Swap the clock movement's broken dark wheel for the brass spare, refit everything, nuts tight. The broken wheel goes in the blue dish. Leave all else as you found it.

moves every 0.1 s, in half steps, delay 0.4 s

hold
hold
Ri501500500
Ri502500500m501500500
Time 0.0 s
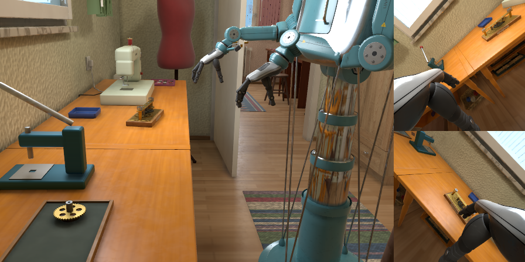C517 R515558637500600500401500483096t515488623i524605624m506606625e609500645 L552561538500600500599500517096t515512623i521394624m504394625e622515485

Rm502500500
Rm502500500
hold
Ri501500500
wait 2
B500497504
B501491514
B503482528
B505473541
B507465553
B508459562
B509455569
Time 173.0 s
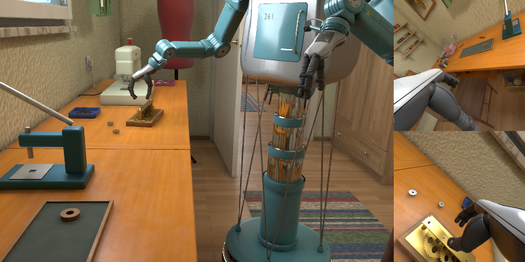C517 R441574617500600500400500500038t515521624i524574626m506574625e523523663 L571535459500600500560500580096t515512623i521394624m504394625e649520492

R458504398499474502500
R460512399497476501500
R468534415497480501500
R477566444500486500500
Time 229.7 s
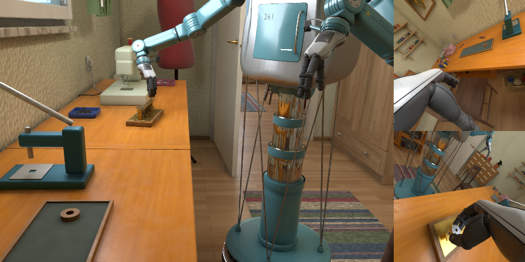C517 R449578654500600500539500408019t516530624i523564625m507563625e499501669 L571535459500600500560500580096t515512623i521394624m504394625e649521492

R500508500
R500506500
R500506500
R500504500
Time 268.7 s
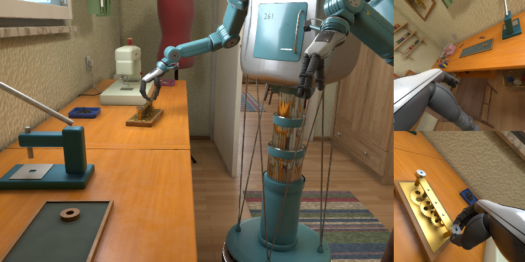C517 R450582654501600500400501494017t514531624i523564625m506562625e542520673 L571535459500600500560500580096t515512623i521394624m504394625e650520492

R496498498500604500500
R499498497500598500500
R499498497501586498500
R499498497501574498500
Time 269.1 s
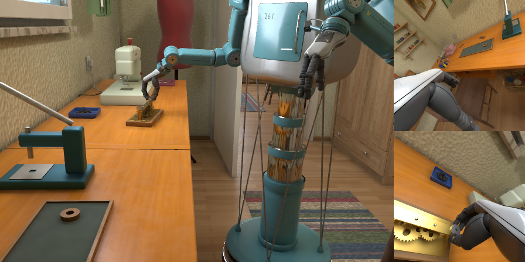C517 R450582654500600500422500563018t515530624i523564625m506561625e541534647 L571535459500600500560500580096t515512623i521394624m504394625e650520492

R498498499501570498500
R498498499501568498500
R498498499501568498500
R498498499501568498500
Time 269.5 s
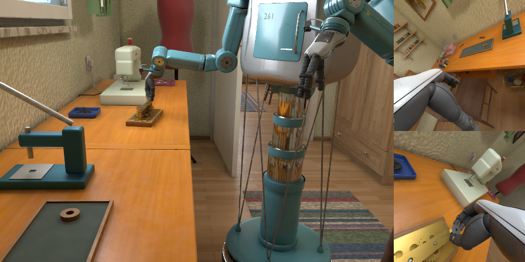C517 R450582654500600499476501597017t515530624i523564625m506561625e528535629 L571535459500600500560500580096t515512623i521394624m504394625e650520492

R499498502501568498500
R499498502500568500500
R499498502500568500500
R500498500499568497500
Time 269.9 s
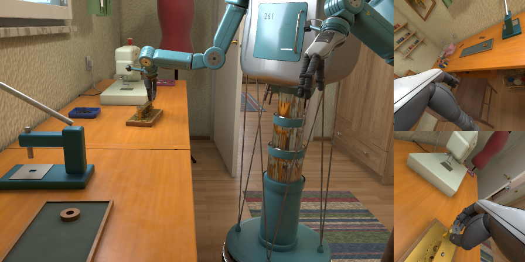C517 R450582654499600500524500597017t515530624i523564625m506562625e515531621 L571535459500600500560500580096t515512623i521394624m504394625e650520492

R500498500499568497500
R500498500498558499500t505512497i499496499m500495498
R502498501498534499500t502502500i500499500m500499500
Rt502499500i500501500m500501500
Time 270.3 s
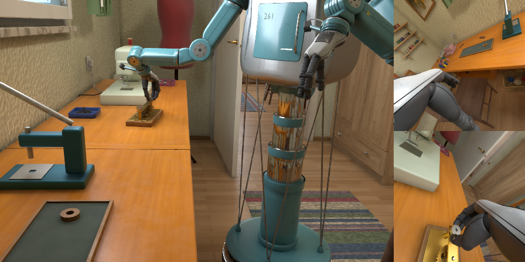C517 R449582654499600500567500575017t513530623i523563625m506562625e502523619 L571535459500600500560500580096t515512623i521394624m504394625e650520492

Rt502499500i500502500
Rt502499500i500503500m500502500
Rt502499500i500504500m500503500
Rt502496500i500505500m500507500
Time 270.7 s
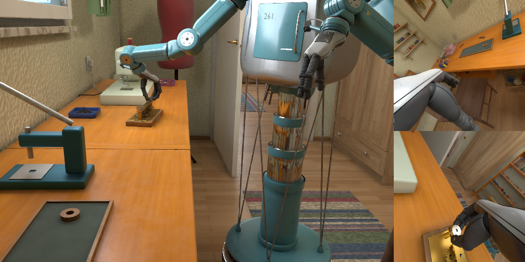C517 R449582654500600500587500549020t511528624i523563625m507563625e495517622 L571535459500600500560500580096t515512623i521394624m504394625e650520492

Rt503496500
hold
Rt501499500i500502500
hold
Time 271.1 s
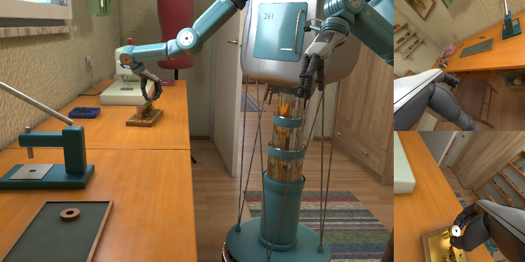C517 R450582654500600500587500549024t512526624i523566625m507564625e495517622 L571535459500600500560500580096t515512623i521394624m504394625e650520492

hold
R500474500
R498446499500498500500t500497500i500504500m500504500
R500420496500494500500t500491500i500509500m500510500e506504463
R501410492500484500500t500486500i500514500m500515500e502496437
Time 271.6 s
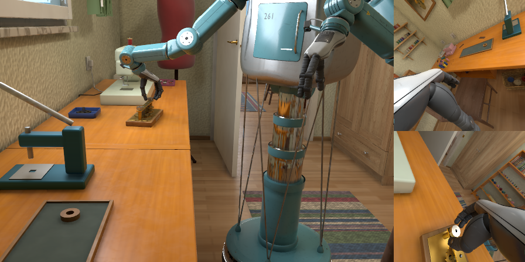C517 R450582654500600500587500549033t515522624i523570625m507570625e495517622 L571535459500600500560500580096t515512623i521394624m504394625e650520492

R504424482500462500500t500485500i500515500m500515500e515500421
R507448475501440498500e535508417
R509470471501428498500e554520428
R507480470503424499500e565530448
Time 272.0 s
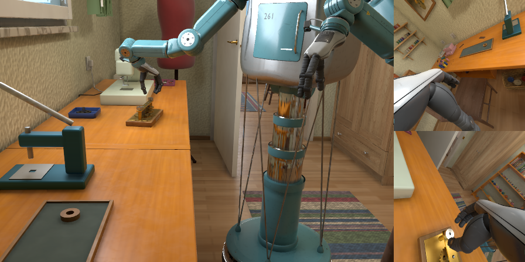C517 R449570654499600500586501552044t515517624i523576625m507577625e496518614 L571535459500600500560500580096t515512623i521394624m504394625e649520492

R507486470503424499500e574542481
R507488470503424499500e580552518
R507488470500424500500e578554546
R508490468498424499500e572546554
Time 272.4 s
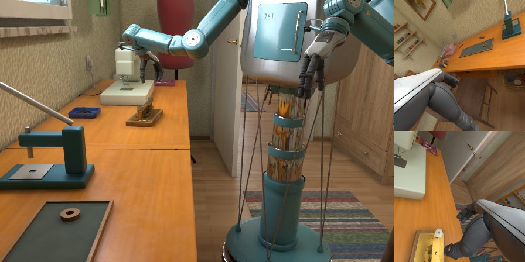C517 R451560649500600499557501582069t515505624i523589625m507589625e506521600 L571535459500600500560500580096t515512623i521394624m504394625e649520492

R506490468498424499500e565536551
R505488469500424500500e558530561
R507488470500426500500e554524561
R507488470498426499500e548516554
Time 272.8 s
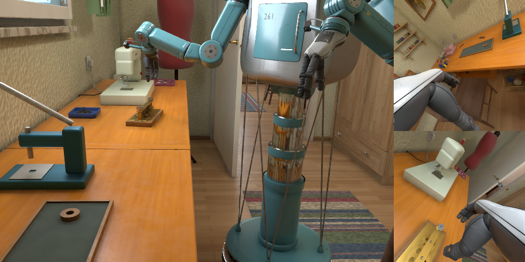C517 R452557642500600500505500600069t515505624i523589625m507589625e522532607 L571535459500600500560500580096t515512623i521394624m504394625e649520492

R506488472498426499500
R505488474498430499500e534506561
R503490477499442502500e522502573
R503492484499458502500e512498571
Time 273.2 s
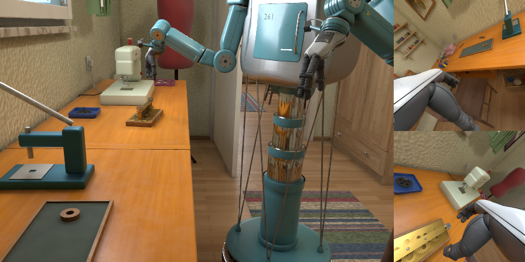C517 R453554636500600501453499588069t515505624i523589625m507589625e533537618 L571535459500600500560500580096t515512623i521394624m504394625e649520492

R501496492498476499500e505498544
hold
hold
hold
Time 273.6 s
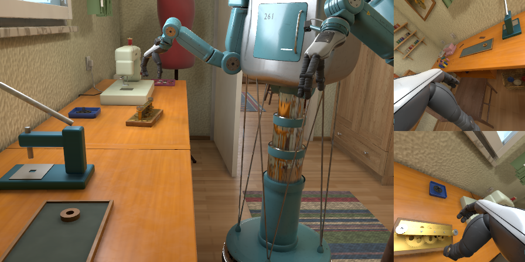C517 R454552630500600501418499557069t515505624i523589625m507589625e538537632 L571535459500600500560500580096t515512623i521394624m504394625e649520492

hold
hold
hold
hold
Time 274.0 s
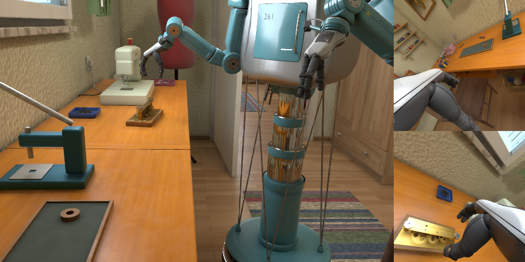C517 R455552630500600500414500552069t515505624i523589625m507589625e538537634 L571535459500600500560500580096t515512623i521394624m504394625e649520492

hold
hold
hold
hold
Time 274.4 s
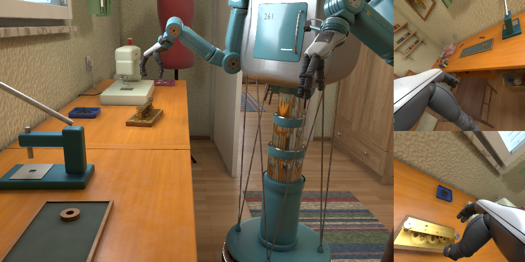C517 R455552630500600500414500552069t515505624i523589625m507589625e538537634 L571535459500600500560500580096t515512623i521394624m504394625e649520492

hold
hold
hold
hold
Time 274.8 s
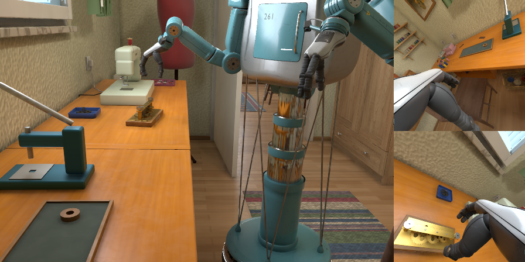C517 R455552630500600500415500552069t515505624i523589625m507589625e538537634 L571535459500600500560500580096t515512623i521394624m504394625e649520492

done
